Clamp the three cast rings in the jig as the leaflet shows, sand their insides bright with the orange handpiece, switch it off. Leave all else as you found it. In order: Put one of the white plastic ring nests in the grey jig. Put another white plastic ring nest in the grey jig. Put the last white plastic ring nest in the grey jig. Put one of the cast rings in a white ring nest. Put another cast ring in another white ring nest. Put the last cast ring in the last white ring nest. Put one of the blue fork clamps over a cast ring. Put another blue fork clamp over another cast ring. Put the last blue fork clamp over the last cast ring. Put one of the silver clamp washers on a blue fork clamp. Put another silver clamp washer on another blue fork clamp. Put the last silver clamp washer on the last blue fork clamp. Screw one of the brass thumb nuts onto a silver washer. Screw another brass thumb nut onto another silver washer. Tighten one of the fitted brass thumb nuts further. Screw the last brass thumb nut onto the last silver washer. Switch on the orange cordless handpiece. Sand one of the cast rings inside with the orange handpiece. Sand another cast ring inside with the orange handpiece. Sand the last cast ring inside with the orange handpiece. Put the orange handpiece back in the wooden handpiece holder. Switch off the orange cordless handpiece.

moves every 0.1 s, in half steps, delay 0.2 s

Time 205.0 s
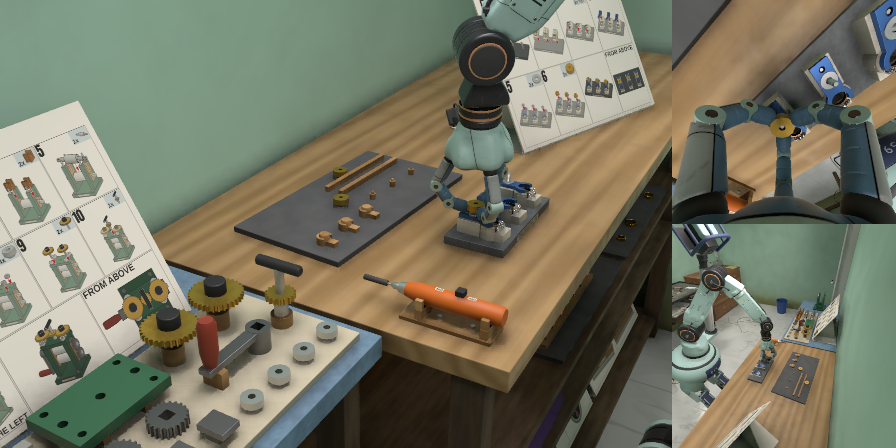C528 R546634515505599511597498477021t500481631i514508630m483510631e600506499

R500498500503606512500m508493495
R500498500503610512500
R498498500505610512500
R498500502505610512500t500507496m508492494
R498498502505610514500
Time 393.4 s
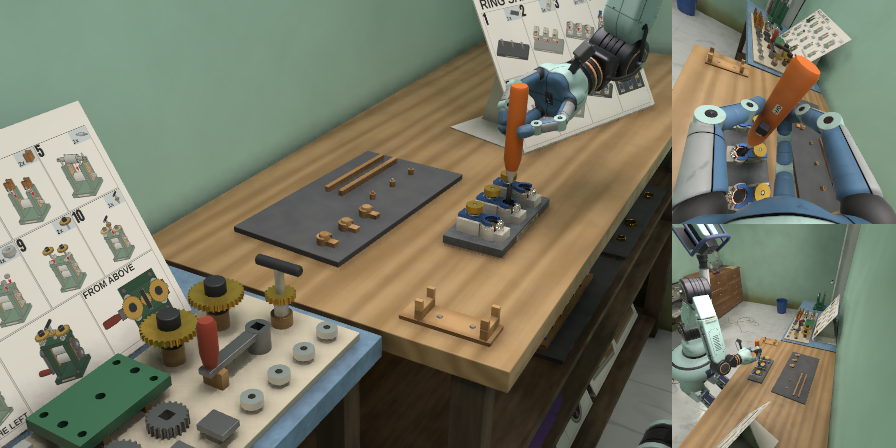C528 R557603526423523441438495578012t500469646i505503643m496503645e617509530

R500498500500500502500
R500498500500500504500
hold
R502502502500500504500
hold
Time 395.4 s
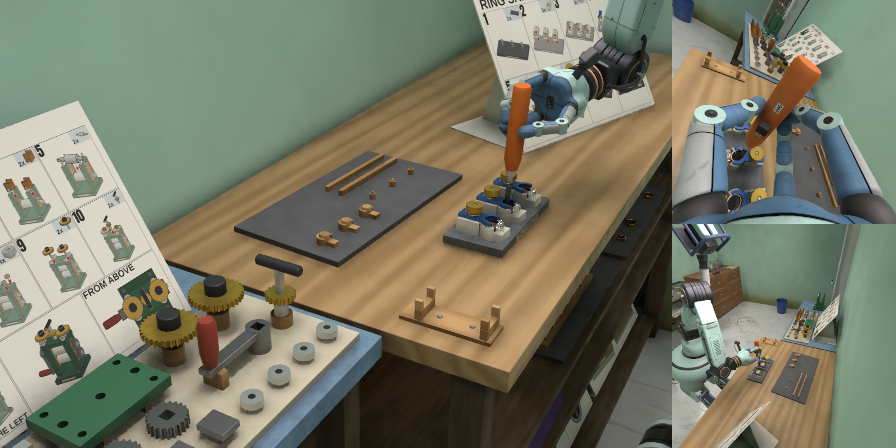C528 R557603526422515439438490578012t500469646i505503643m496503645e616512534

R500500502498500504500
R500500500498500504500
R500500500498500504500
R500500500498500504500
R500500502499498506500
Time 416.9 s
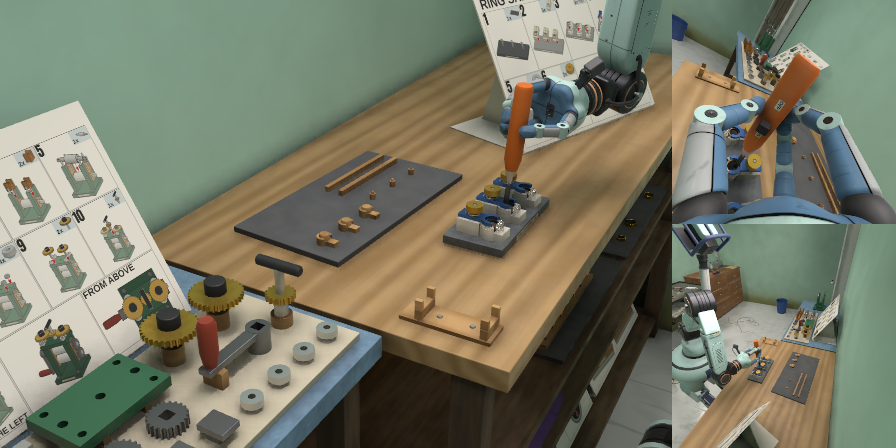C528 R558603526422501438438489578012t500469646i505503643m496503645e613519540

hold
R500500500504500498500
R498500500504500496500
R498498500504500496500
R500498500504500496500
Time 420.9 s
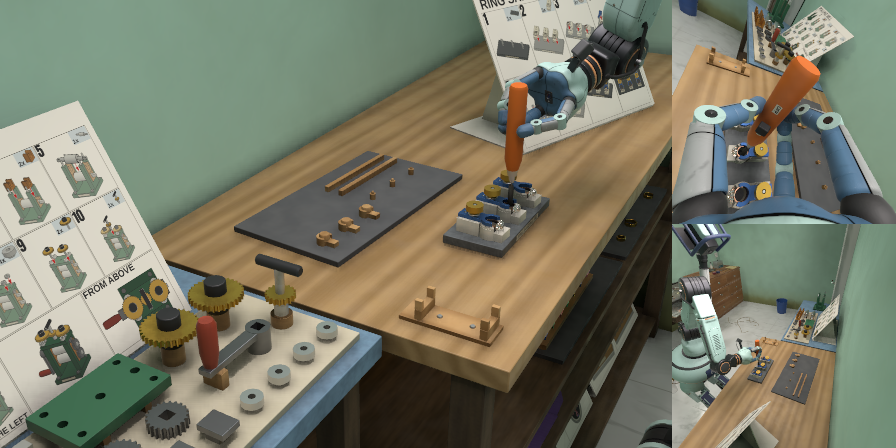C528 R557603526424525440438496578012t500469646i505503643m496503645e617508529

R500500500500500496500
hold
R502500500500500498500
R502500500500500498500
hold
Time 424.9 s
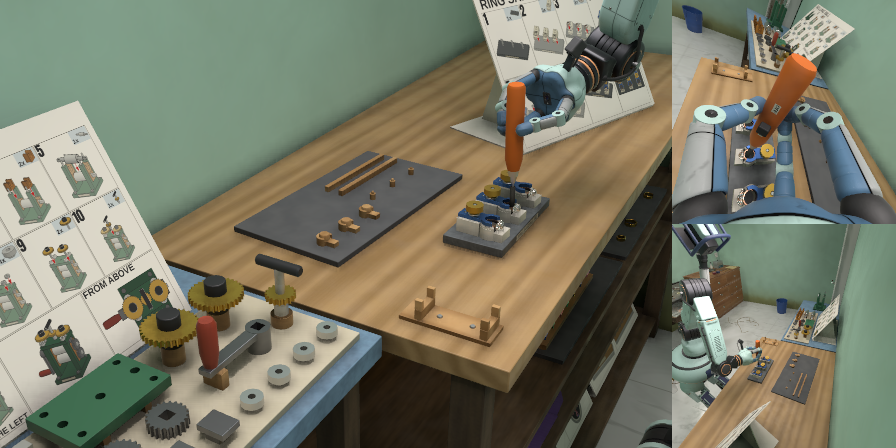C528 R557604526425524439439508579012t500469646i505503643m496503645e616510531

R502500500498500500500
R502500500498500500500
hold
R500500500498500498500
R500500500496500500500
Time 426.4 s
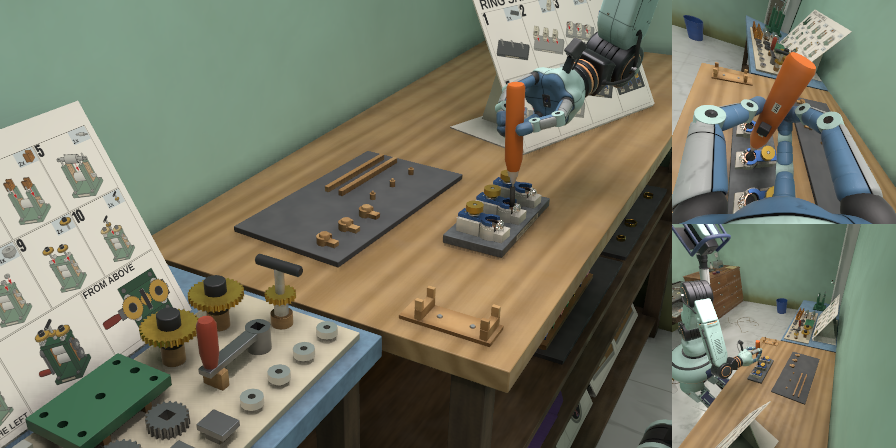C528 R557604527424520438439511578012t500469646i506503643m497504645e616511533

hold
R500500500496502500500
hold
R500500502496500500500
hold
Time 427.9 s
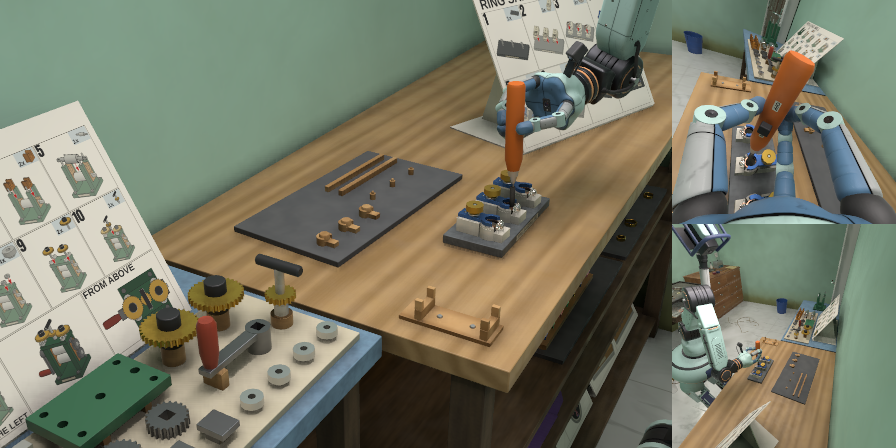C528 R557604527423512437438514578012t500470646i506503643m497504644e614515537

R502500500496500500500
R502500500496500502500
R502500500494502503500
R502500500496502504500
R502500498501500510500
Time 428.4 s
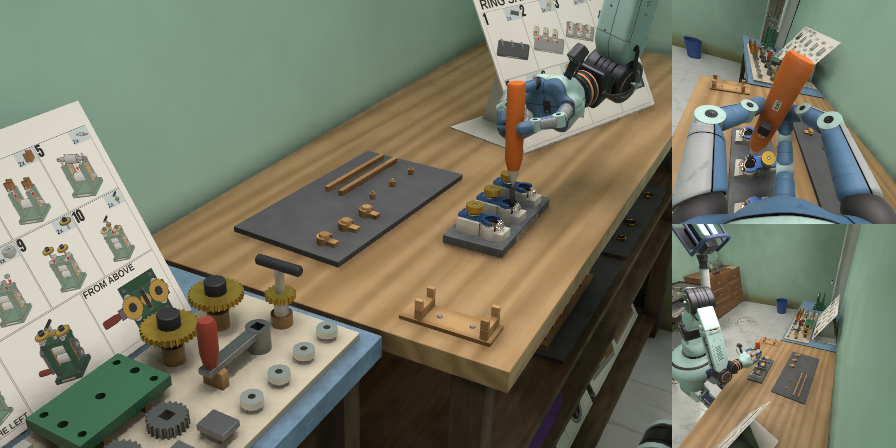C528 R557604527423509437438514577012t500470646i506503643m497504644e614517538

R502500498506500515500
R502498498511500511500
R502492498515500505500
R502474496510500501500
R497460494
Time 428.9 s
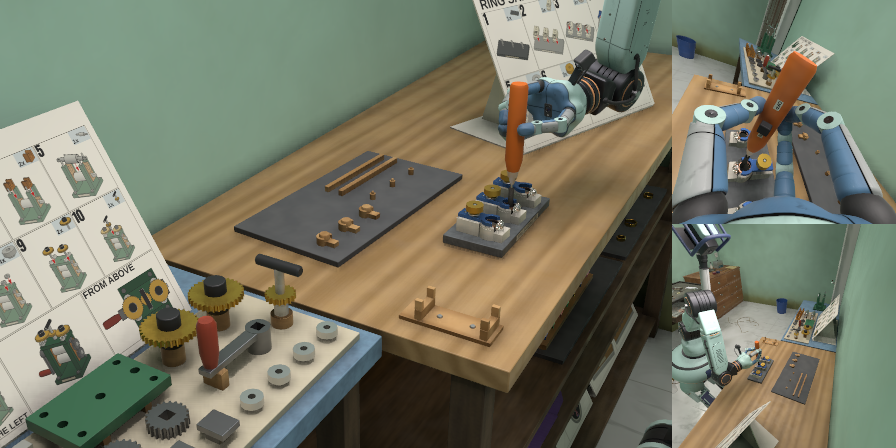C528 R557604527422504437438506578012t500469646i506503643m496503645e613519540

R488464481
R476480462
R467496449
R464504447
R474508459
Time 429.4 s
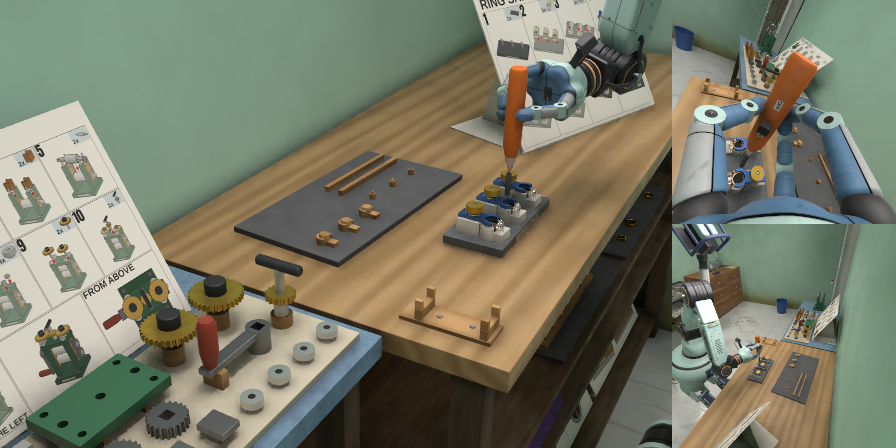C528 R555597522422506438438502578012t500469646i506503643m496503645e614512532

R483512472
R493508487
hold
hold
R500500500
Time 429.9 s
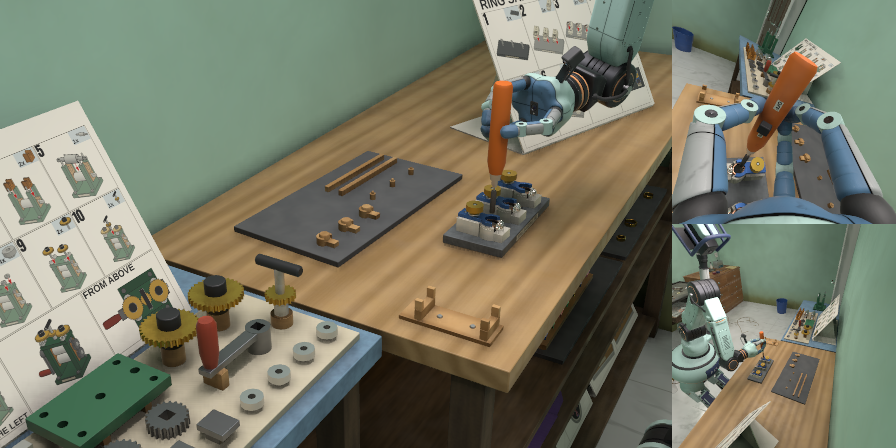C528 R548599513422506438438502578012t500469646i506503643m496503645e610512528

hold
hold
hold
hold
hold
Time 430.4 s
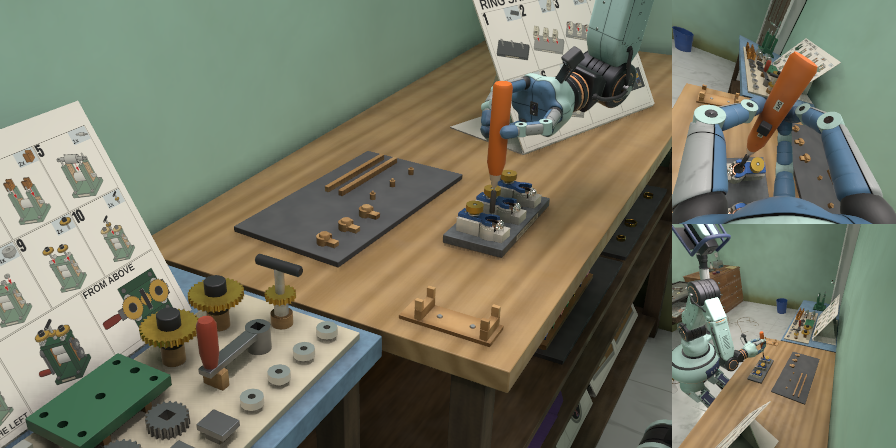C528 R548599512422506438438502578012t500469646i506503643m496503645e610512528

hold
hold
hold
hold
hold
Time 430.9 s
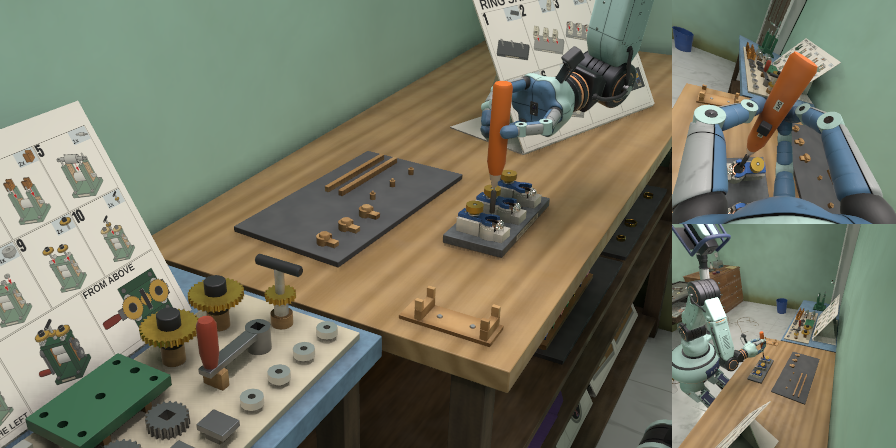C528 R548599513422506438438502578012t500469646i506503643m496503645e610512528

hold
hold
hold
hold
hold
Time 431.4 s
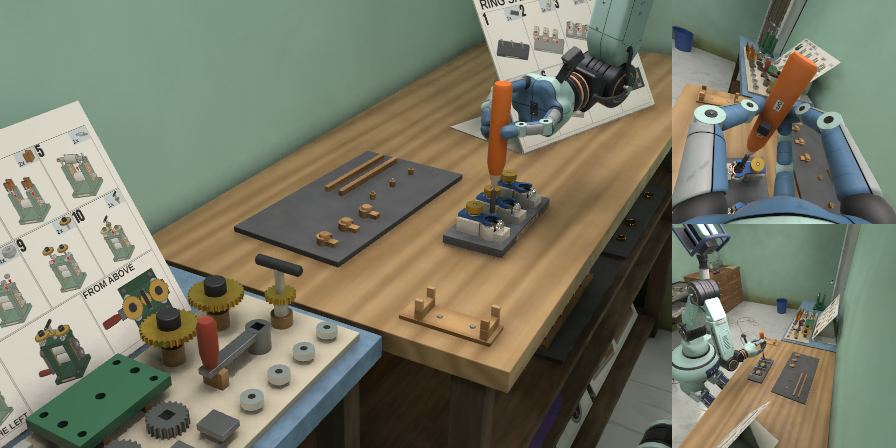C528 R548599513422506438438502578012t500469646i506503643m496503645e610512528

hold
hold
hold
hold
hold
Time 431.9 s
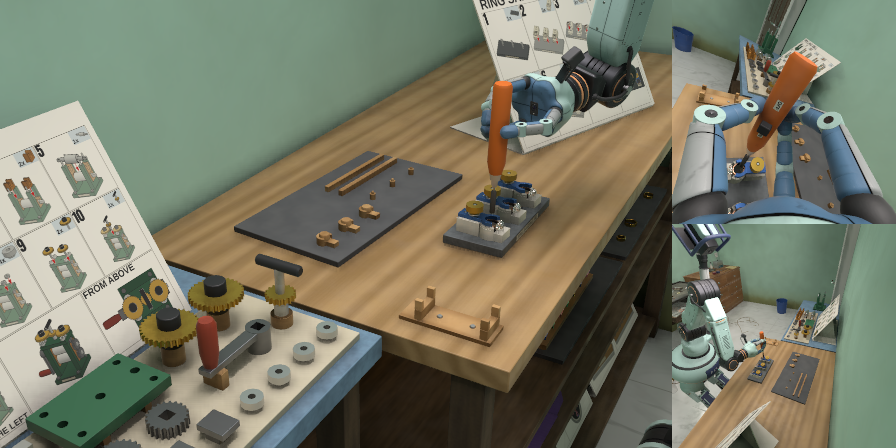C528 R548599513422506438438502578012t500469646i506503643m496503645e610512528

R500502500
R500506500500500498500
R500516500
R500524500498500498500
R500522502493500495500
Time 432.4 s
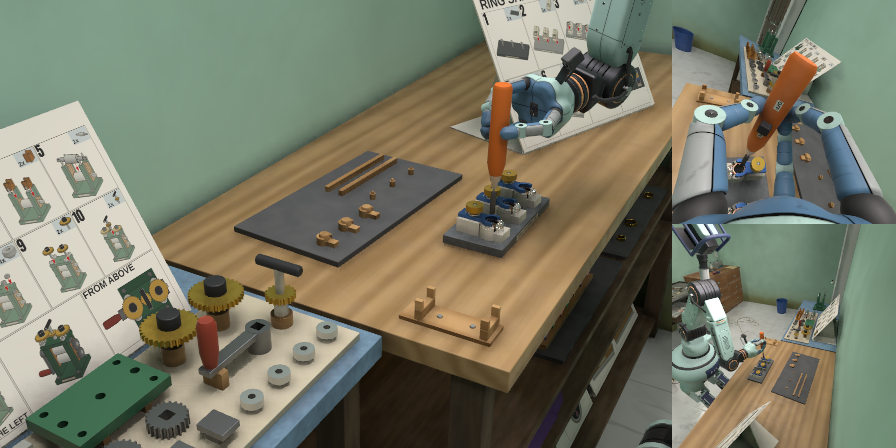C528 R548600513422506438438502578012t500469646i506503643m496503645e609512529

R498514502487500489500
R498506502487500489500
R498502502489500491500
R500500500495500492500
R500500498499500494500
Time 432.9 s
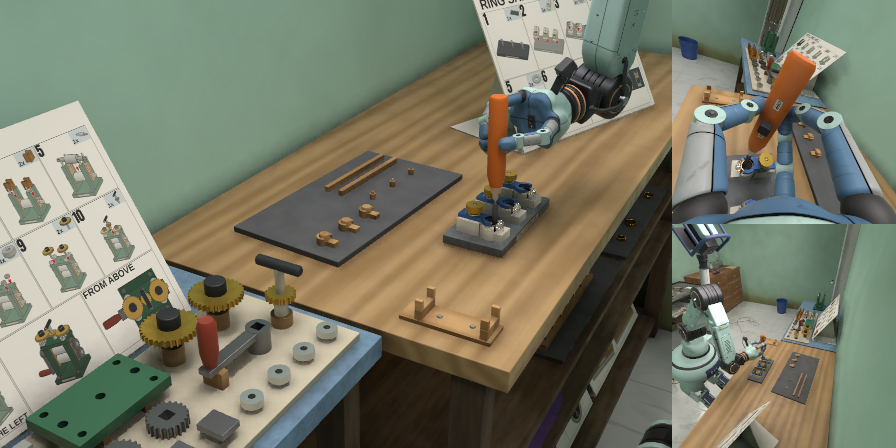C528 R548604513422507437438512578012t500470646i506503643m497503644e607516532

R500498498502500496500
R500498500502500496500
R502498500502500496500
R502500498502500496500
R500500498502500496500
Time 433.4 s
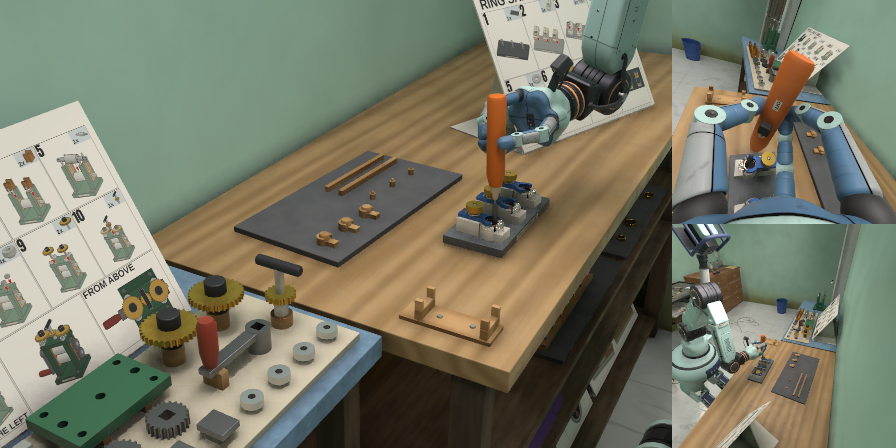C528 R548604513423510437439515578012t500470646i506503643m497504644e608514531

R500500500502500496500
R500498500502500498500
R500498500502498498500
R502498498504498496500
hold
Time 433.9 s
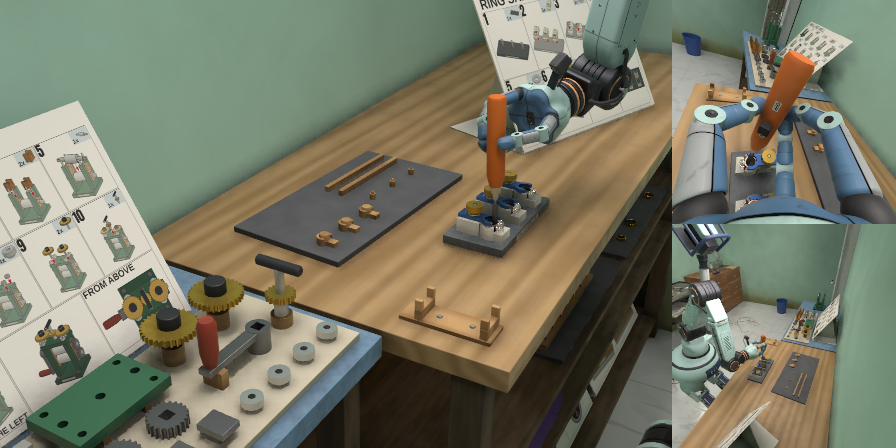C528 R548604513423513437439515578012t500470646i506503643m497504644e609513529

R500500498502500498500
R500500500502500498500
R500498500502500498500
R502498500502500498500
R502498500502500496500
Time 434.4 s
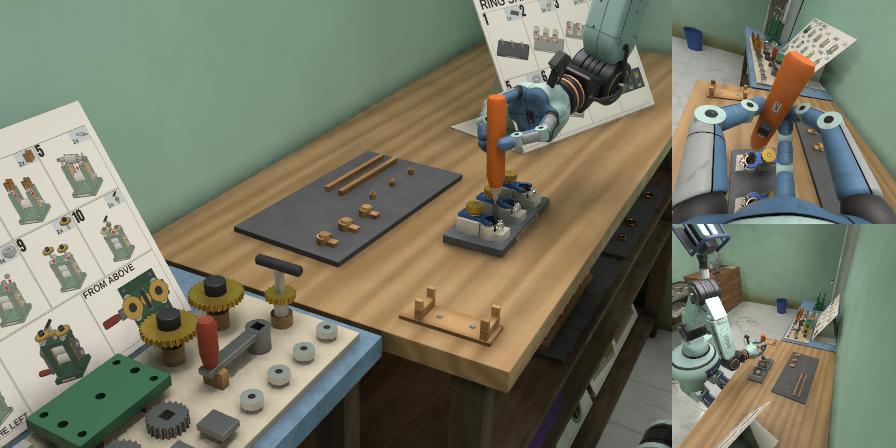C528 R548604513424516437439513578012t500470646i506503643m497504644e609512528

hold
R500500498502500498500
R500500498502500498500
R500498500502500498500
R502498500502500498500
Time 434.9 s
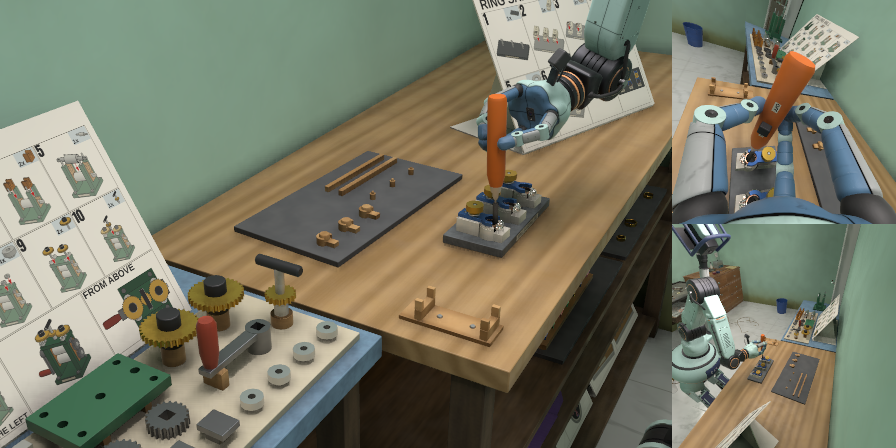C528 R548604513424519438439513578012t500470646i506503643m497504644e610510526

R502500500502500498500
R500500500502500498500
hold
R500498500502500498500
hold
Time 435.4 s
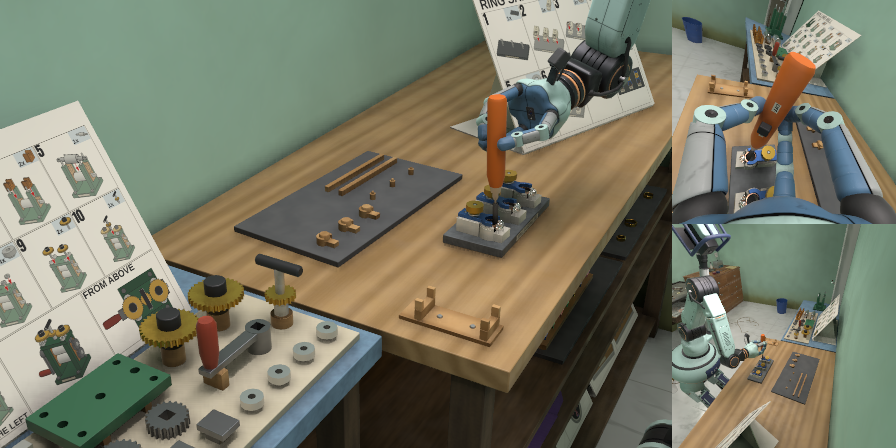C528 R548604513424521438439512578012t500470646i506503643m497504644e611509525

R502500498502500498500
hold
R502498500502500500500
hold
R500500500502500498500
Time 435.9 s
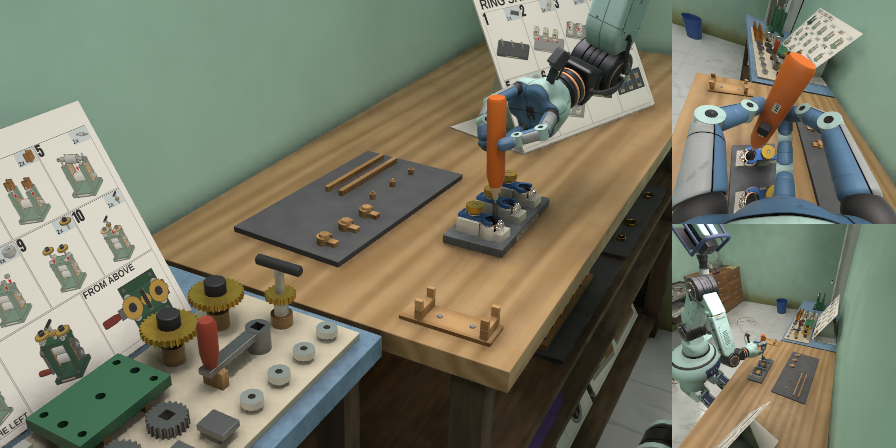C528 R548604512425522438439511579012t500470646i506503643m497504644e611509524

R500500500
R500498500502498498500
hold
R502500500502500500500
R502500500
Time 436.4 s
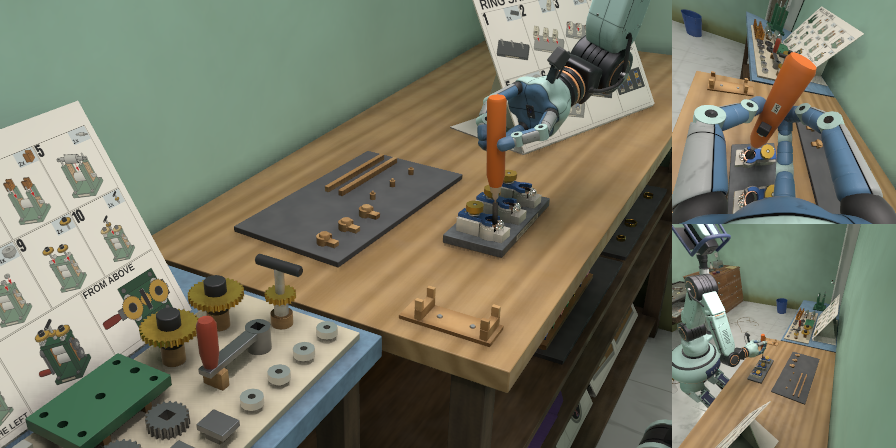C528 R548604512425524438439510578012t500469646i506503643m497504645e612508524

R502498500502500498500
hold
R500500500502500500500
R500500500
hold
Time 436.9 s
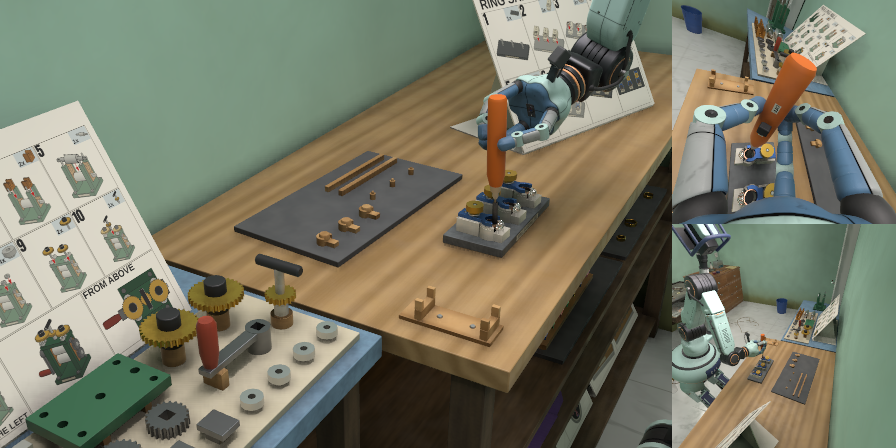C528 R548604512425525439439509579012t500469646i506503643m497504645e612507523

hold
hold
hold
R502500500502500498500
hold
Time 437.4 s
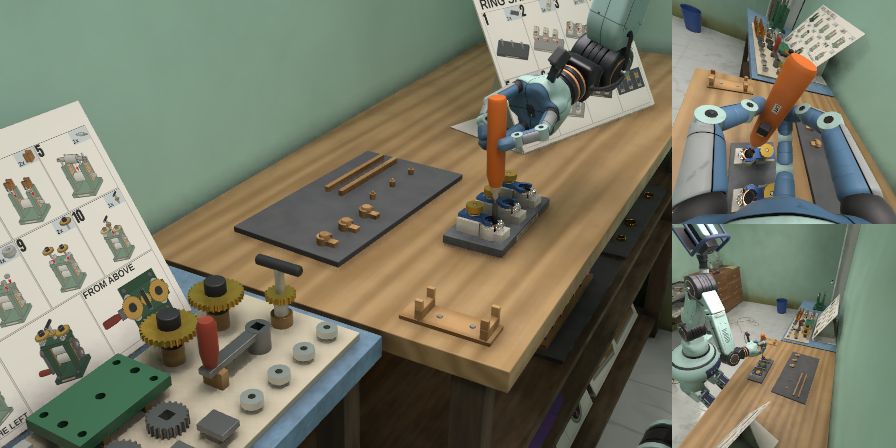C528 R548604512425525439439508579012t500469646i506503643m497504645e612507523

hold
R500500500502500500500
hold
hold
R502498502502498500500
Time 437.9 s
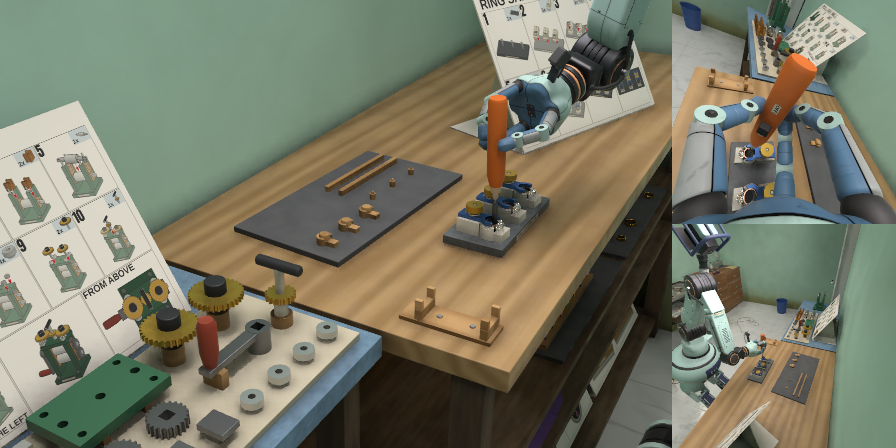C528 R548604512425526439439507579012t500469646i506503643m497504645e612507523

hold
R500500500502500498500
hold
R502498500502500500500
R502498500
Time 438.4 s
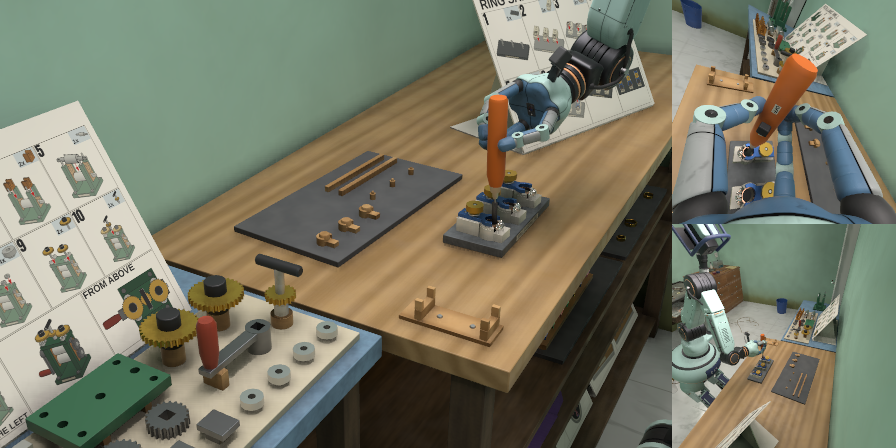C528 R548604512425527439438506578012t500469646i506503643m497503645e613507522

R500500500502500500500
R500500500502500500500
R502498500502500500500
R502498500502500500500
R500500500502500500500
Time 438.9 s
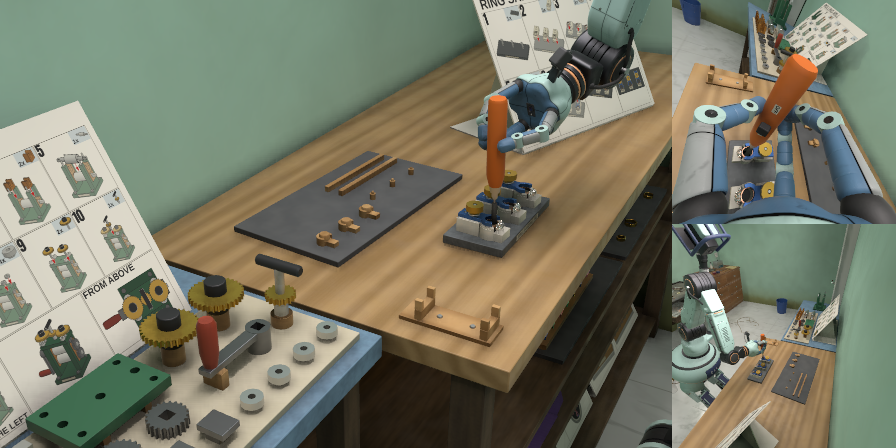C528 R548604512425527440438504579012t500469646i506503643m496503645e613506522

R500500500502500500500
R500498502502500500500
R502498502502498502500
hold
R500500500502500500500
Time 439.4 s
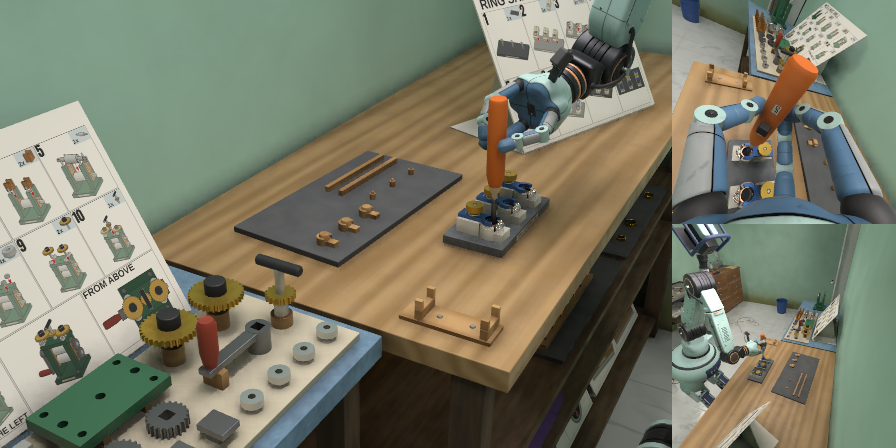C528 R548604512425528440438503579012t500469646i505503643m496503645e613506521

hold
R502498500502500500500
R502498500502500502500
hold
R500500500502500502500
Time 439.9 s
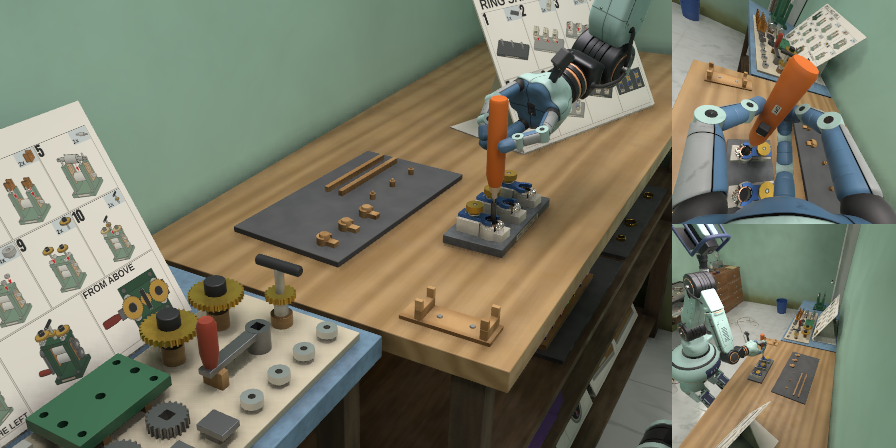C528 R548604512425527440438501578012t500469646i505503643m496503645e613506521

hold
hold
R502500502502500502500
hold
hold
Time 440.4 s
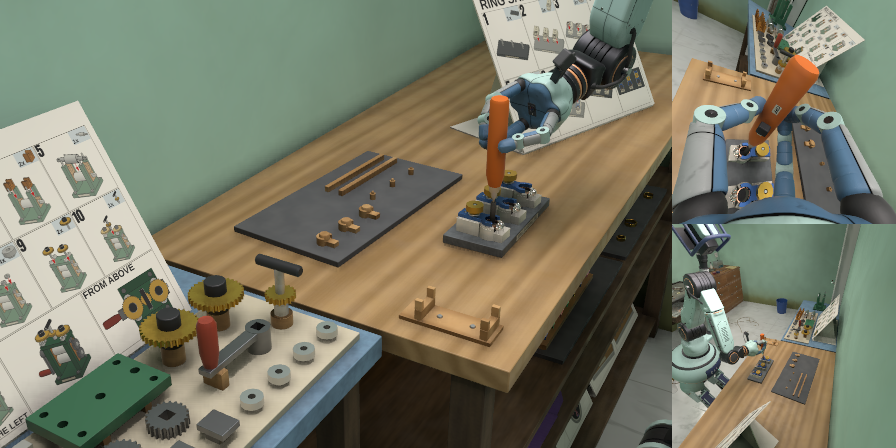C528 R548604512424527440438499578012t500469646i505503643m496503645e613506521

R500500500500498502500
hold
R500500500502500502500
R502498500502500502500
R502498500502500502500
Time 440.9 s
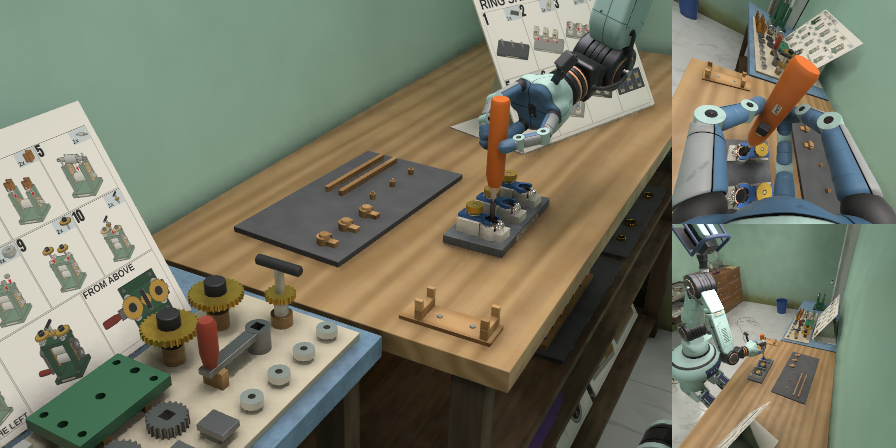C528 R548604512424525440437497578012t500469646i505503643m496503645e613507522

R500500502500500502500
R500500502500500502500
R502500502502500502500
R502498500502500502500
R500498500500500504500
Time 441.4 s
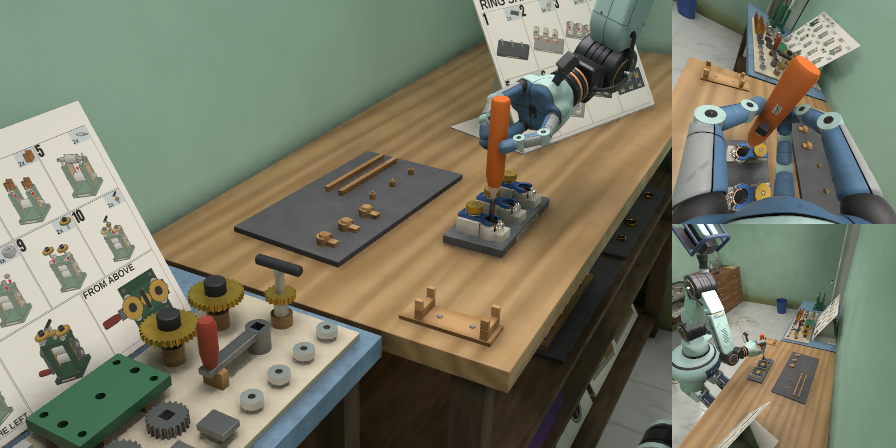C528 R548604512424524440438496578012t500469646i505503643m496503645e612507523

R500500500
R500502502500498502500
R502500500500498504500
hold
R500498500500500502500
